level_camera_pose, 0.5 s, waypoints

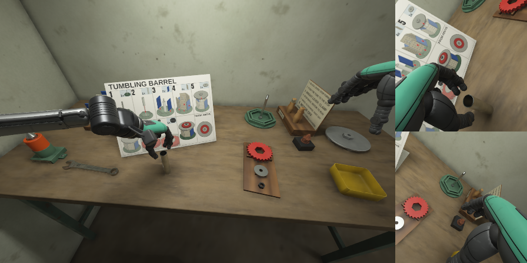R 355 189 285, 0 100 0, 0 0 100, 96, tips 15 -12 123, 21 106 124, 4 106 125, -13 107 122, -28 104 102. L -120 367 329, 0 100 1, -54 1 -84, 38, tips 15 -20 125, 24 -73 125, 6 -73 125, -10 -40 66, -21 -39 60. Base. Head 0 36. Camera 495, 0 66 76, 100 0 0
R589547321500600500500500600096t500500500i500500500m500500500r500500500l500500500 L470592332500600501446501416038t500500500i500500500m500500500r500500500l500500500 B500500500 E500500

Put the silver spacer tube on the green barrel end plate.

L471600333500600500446499416038m500500501
